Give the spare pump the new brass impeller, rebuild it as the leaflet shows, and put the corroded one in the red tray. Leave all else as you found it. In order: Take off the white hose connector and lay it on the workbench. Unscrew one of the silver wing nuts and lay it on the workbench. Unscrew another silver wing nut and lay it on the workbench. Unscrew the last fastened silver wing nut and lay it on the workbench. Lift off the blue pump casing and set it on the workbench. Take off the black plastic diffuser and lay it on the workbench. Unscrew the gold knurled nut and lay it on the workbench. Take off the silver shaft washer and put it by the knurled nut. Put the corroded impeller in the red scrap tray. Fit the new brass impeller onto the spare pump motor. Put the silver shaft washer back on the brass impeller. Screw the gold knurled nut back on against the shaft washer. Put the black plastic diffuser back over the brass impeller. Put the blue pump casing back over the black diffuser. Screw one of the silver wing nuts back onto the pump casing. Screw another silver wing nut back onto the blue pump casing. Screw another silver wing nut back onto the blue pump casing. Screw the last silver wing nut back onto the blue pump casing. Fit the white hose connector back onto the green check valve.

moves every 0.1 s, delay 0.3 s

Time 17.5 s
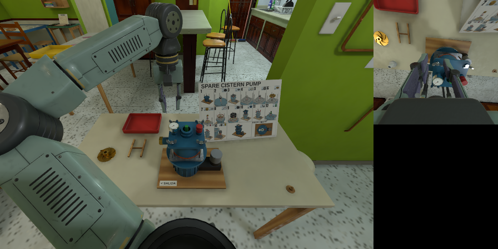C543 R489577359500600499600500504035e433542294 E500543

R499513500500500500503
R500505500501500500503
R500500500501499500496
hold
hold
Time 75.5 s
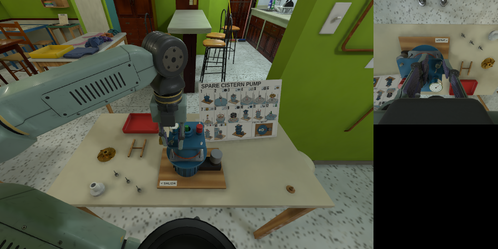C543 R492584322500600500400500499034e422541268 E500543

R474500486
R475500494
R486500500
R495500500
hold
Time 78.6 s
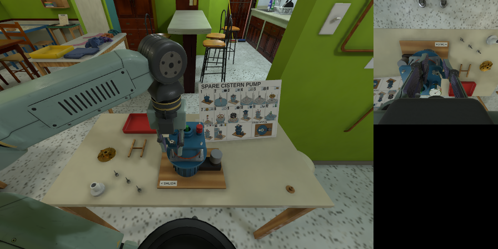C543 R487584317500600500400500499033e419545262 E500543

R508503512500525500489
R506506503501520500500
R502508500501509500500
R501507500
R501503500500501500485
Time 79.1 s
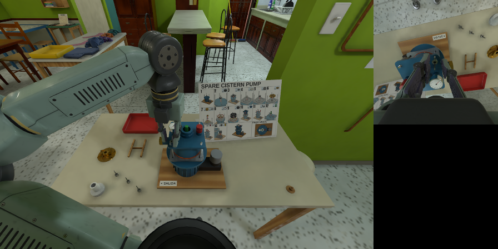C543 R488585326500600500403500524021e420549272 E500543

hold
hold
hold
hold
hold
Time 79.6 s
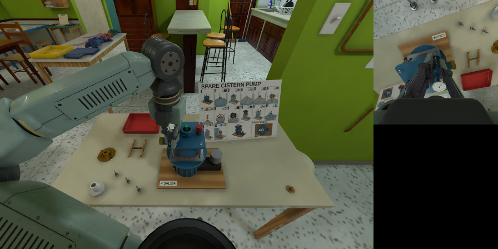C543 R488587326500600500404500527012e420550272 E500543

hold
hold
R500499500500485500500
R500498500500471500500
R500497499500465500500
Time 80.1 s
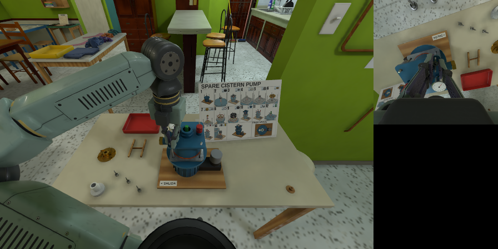C543 R488587326500600500404500527011e420550272 E500543

R500497499500468500500
R500498500500479500500
hold
hold
hold
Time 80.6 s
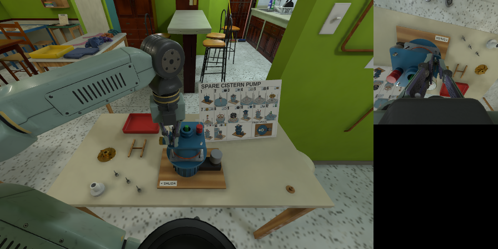C543 R488586326500600500403500476011e422540266 E500543

R500489500
R499478500e503496501
R493474501500499500500e501501503
R483478503500497500500e498504499
R464490508500493500500
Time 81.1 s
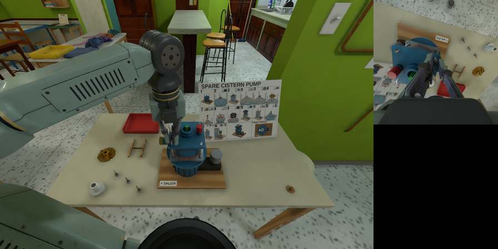C543 R488581326500600500403500475011e423539266 E500543

R447504512500491501500
R439517513500490501500
R441526512500489501500
R445538511500489501500e490520479
R453547510500489501500e492519482
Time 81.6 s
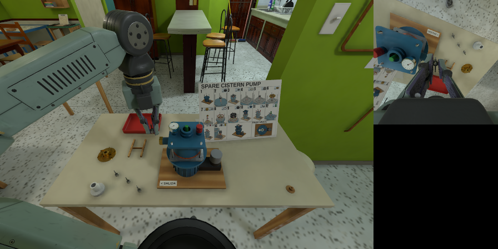C543 R467579330501600500407500463011e418546259 E500543

R462555508501489501500
R470561507501489501500
R478564505501489501500
R484566503501490500500
R490564502501490500500
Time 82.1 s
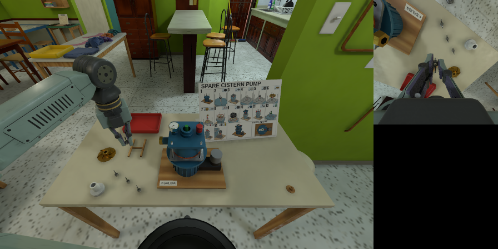C543 R443605335500600499417500444011e414558251 E500543

R494558501501491501500
R498546501500493501500
R500531500500495500500
R501523500501497500500
R500517500
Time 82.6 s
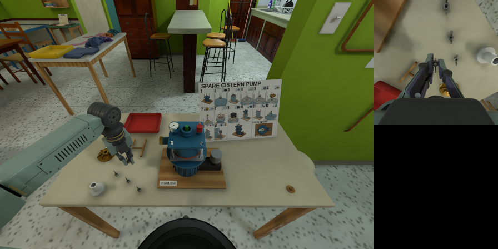C543 R438636336500600499428500431011e411572250 E500543

R500510500
hold
hold
hold
R500500500500499500515
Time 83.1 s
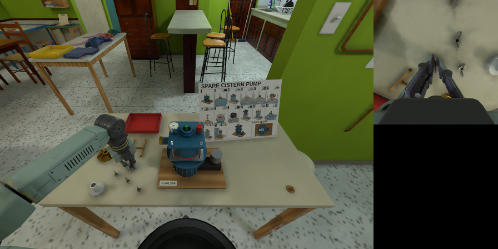C543 R438644336500600500430500429011e411576250 E500543

R500500500500499500512
hold
hold
hold
hold
hold
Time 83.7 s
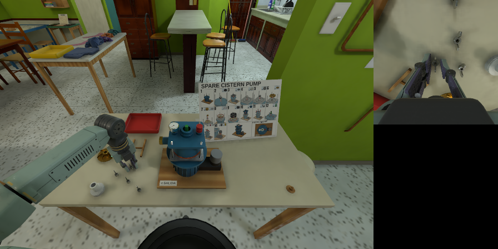C543 R438644336500600500430500428023e411576249 E500543

hold
R500489500e500497499
R501476500500503500504e500492500
R501460500499515500500e501483501
R502447500499528500508e502477501
R504439500500536500500
R507438501500538500505
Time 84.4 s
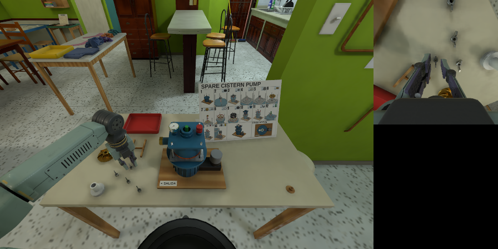C543 R438634336500600500424500435027e411573249 E500543

R512437501499540500500e506469508
R517440501499539500506e509463508
R524441501500540499500e510467512
R530446501499539499505e508478518
R539450502499540500500e508484526
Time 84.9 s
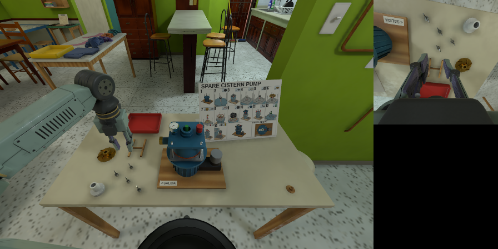C543 R443600336500600500400500501039e414556252 E500543

R546459502500540500505e510487531
R555468502500540500500
R559480501499539500506
R562490501499539500500
R564497502500540499505
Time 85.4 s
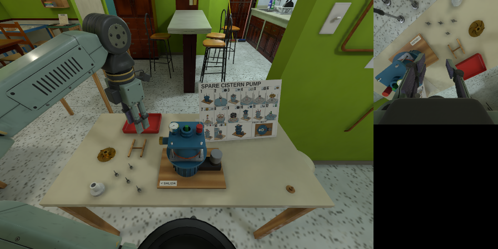C543 R466575337500600500427499569049e419546266 E500543

R559503502500537499500
R550510501500532499500
R532523500500522499500e509501517
R512532500500511499500e499501499
R502530500500505499500e495507497
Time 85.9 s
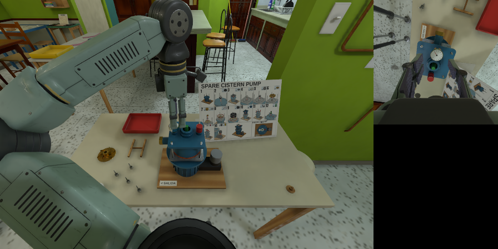C543 R497575338499600500489500599057e429546289 E500543

R499524501
R499513500
R499504500500499500474
R500499500
hold
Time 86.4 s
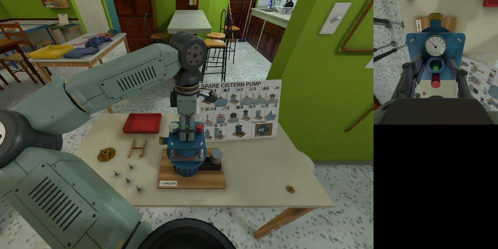C543 R500588338500600500500500600057e427549289 E500543

hold
hold
hold
hold
hold
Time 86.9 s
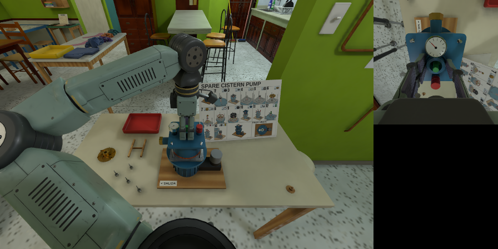C543 R500588338500600500499500600045e427549289 E500543

hold
hold
R500493500
R500483500
R500468500
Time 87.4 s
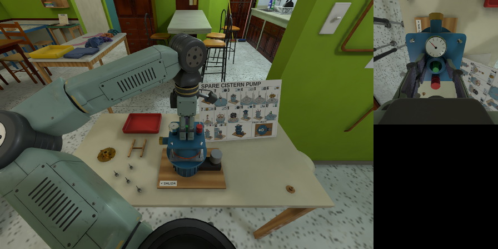C543 R500588338500600500499500600045e427549289 E500543

R500456499
R501451500
R506454500
R524466500
R544482500
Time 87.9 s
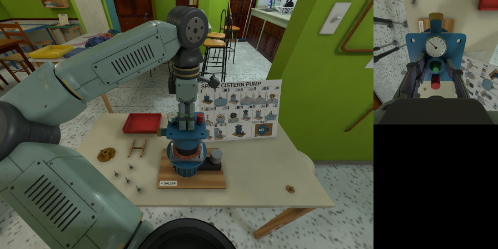C543 R500571338500600500499500600045e431541289 E500543

R557493500
R562498500e539492535
R564503499e542499539
R563508500e544507541
R562516500e544508536
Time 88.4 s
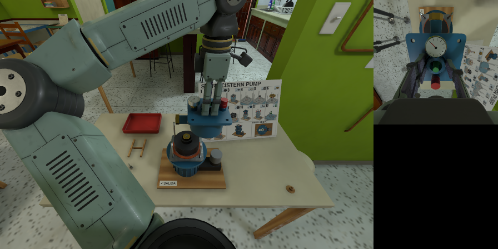C543 R523562338500600499499501600045e447531301 E500543

R558525500e542509530
R551535500e538521531
R545543500e532526528
R536550500
R529556499
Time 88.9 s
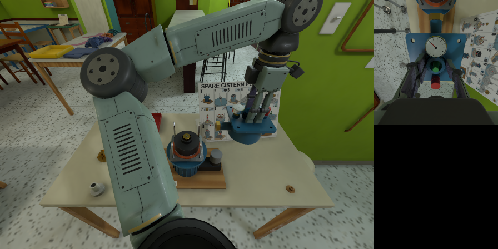C543 R555573339499600500499500600045e471537321 E500543

R521559499
R515560499
R509557499
R505549500
R502537500
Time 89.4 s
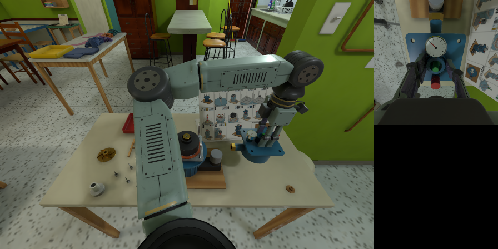C543 R570604338500600500499500600045e480550330 E500543

R500527499
R499519499
R500514499
R500506500
R500500500
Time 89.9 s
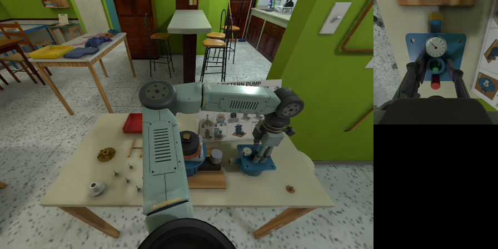C543 R572624338500600500499500600045e481559333 E500543

hold
hold
R499501500500500500514
R499501500500500500513
hold
hold
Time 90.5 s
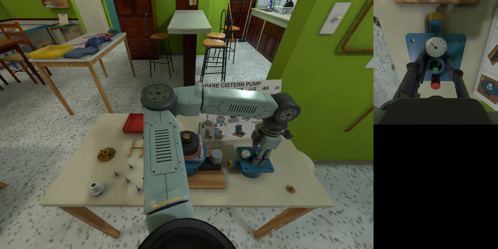C543 R572626338500600500499500600045e481560333 E500543

hold
hold
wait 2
R500489500
R500476500
R498459500
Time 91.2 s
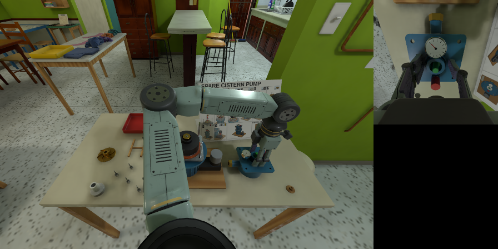C543 R571626338500600500499500600058e481560333 E500543

R494446500500500500503
R481442500500500500503
R468447500500500500503
R455456501500500501495
R446465501
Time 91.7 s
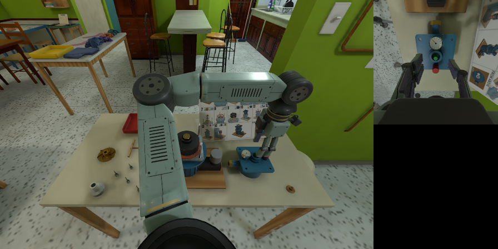C543 R568603338501600500499500600062e478549329 E500543

R441475500
R437481500
R436487500e451511472
R435491500
R434495501e454504459
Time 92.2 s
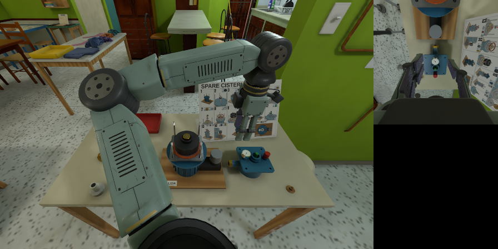C543 R539585338500600501499499600057e454545316 E500543

R437497500499500501503e459500455
R446501499499500501503e467502460
R457509500499500501503e476498464
R476522501499500501495e485501478
R493531500
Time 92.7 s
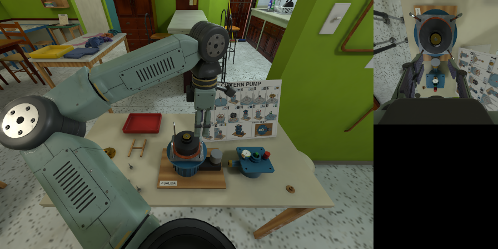C543 R506582338501600500499500600060e431549295 E500543

R500531500
R500522500
R500511500
R500504500501500500475
hold
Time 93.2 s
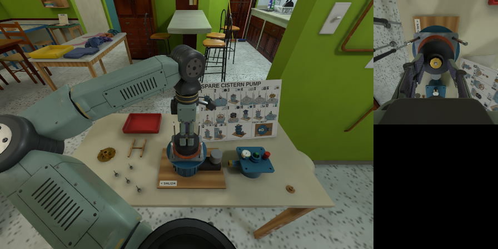C543 R500596338500600499499501600055e426553290 E500543

hold
hold
hold
hold
hold
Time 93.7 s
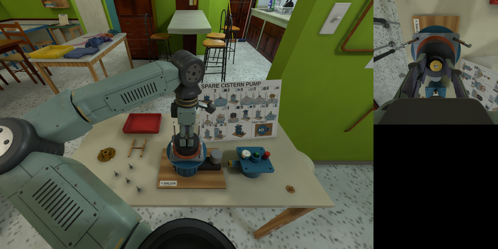C543 R500597338500600500500500600040e426553290 E500543

hold
hold
hold
R500489500
R500476500
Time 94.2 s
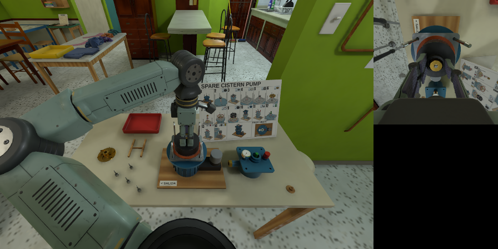C543 R500597338500600500499500600040e426553290 E500543

R500458500
R499446500
R490451499
R476467498
R457485498e486499472
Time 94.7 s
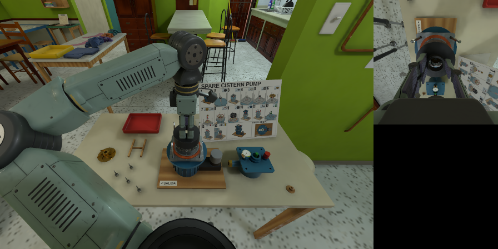C543 R500580338500600500500500600040e429546289 E500543

R441496497e480501457
R433502495e481498448
R432504495e484502452
R433507496e489500455
R435509496e492502462
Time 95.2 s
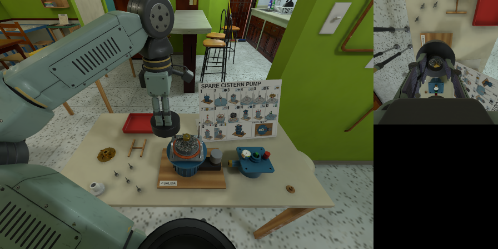C543 R476571336501600500500500600040e422544271 E500543

R434512496e493505466
R434515496e496503470
R435520496e495508475
R438523496e495512482
R439529496e497508483
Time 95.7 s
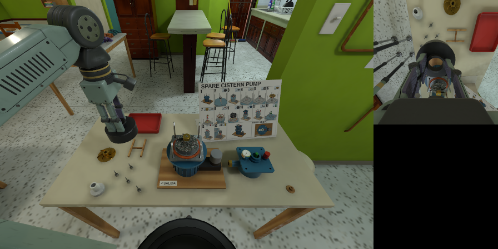C543 R440577333501600500500500600040e417546251 E500543

R443533496e497509487
R448540497e494518492
R452547498e493524495
R460554498e493528495
R468558498
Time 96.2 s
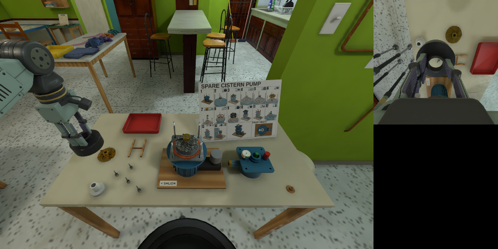C543 R408594331501600500499500600040e415553243 E500543

R479558500
R486557500
R494543501
R498530501
R500522500500500500500
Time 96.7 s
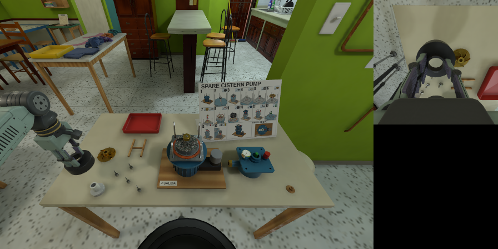C543 R392624329500600500499500600040e412568241 E500543

R501517500
R501509501
hold
R500501500
hold
